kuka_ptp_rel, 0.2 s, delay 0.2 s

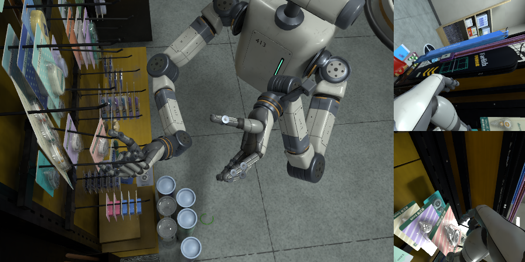R joints 63 16 -71 76 -65 -71 -18, 625 -118 690, 33 -63 70, 86 51 6, 44, tips 14 6 124, 15 87 126, 6 43 67, -10 42 58, -22 40 53. L joints 65 21 -31 130 5 -101 154, 500 96 801, 81 -53 24, -58 -72 38, 96, tips 15 12 123, 21 -106 124, 4 -106 125, -13 -107 122, -28 -104 102. Torso joints 190. Camera 741 181 1381, -37 -22 -90, -62 78 6

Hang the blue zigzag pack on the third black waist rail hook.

R: PTP_REL {A1 -0.05, A2 -0.27, A3 -0.01, A4 -0.01, A5 -0.06, A6 -0.14, A7 -0.20}
R: GRIP(45.5)
R: SET_middle({middle_x 0.0, middle_y 0.1, middle_z 1.4})
R: SET_ring({ring_x 0.1, ring_y 0.0, ring_z 1.0})
R: SET_little({little_x -0.4, little_y 0.1, little_z 1.9})
